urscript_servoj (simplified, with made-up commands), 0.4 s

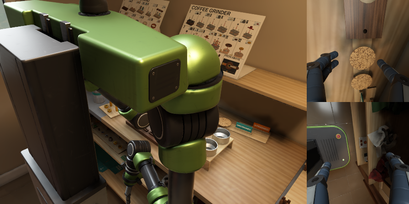R joints -69 -11 110 21 -106 73, 196 65 744, 31 0 -95, 95 0 31, 126, tips 0 -75 146, 12 74 147, -12 74 147. L joints -9 30 76 -12 -57 -164, 740 141 876, 16 1 -99, 98 8 16, 93, tips 0 56 146, 12 -54 147, -12 -54 147. Torso joints 598. Base. Camera -244 -484 1623, 58 62 -52, 73 -68 0
right: servoj([-1.1976, -0.1992, 1.9194, 0.3690, -1.8434, 1.2800])
right: rq_move(0)
right: set_thumb([0.000, -0.075, 0.146])
right: set_index([0.012, 0.074, 0.147])
right: set_middle([-0.012, 0.074, 0.147])
left: servoj([-0.1557, 0.5182, 1.3178, -0.2108, -0.9962, -2.8624])
left: rq_move(67)
left: set_thumb([0.000, 0.056, 0.146])
left: set_index([0.012, -0.054, 0.147])
left: set_middle([-0.012, -0.054, 0.147])
set_torso([0.598])
set_base([0.000, 0.000, 0.0000])

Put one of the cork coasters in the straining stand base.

left: servoj([-0.1652, 0.5460, 1.2595, -0.1946, -0.9494, -2.8857])
set_base([0.000, 0.000, -0.0001])
